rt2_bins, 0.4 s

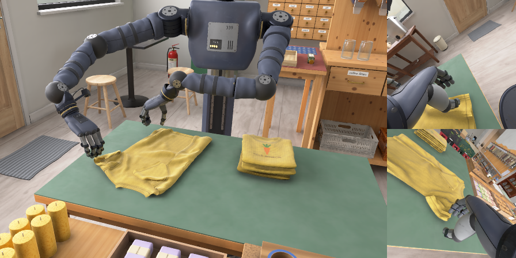R 561 -410 45, 3 7 -100, 41 91 7, 40, tips 15 19 124, 21 74 125, 4 74 125, -13 75 122, -27 77 109. L 288 -251 46, -8 1 -100, 8 100 0, 40, tips 15 -20 125, 21 -74 126, 4 -74 125, -12 -75 121, -28 -77 110. Base. Camera 1471 15 583, -90 -8 -43, -11 99 3

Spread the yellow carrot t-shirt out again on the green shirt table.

0 130 134 129 127 130 123 134 128 126 128 128 131 128 128 130 128 128 131 128 128 130 128 128 129 128 125 129 125 148 128 128 128 128 128 128 128 128 128 128 128 128 128 128 128 128 128 128
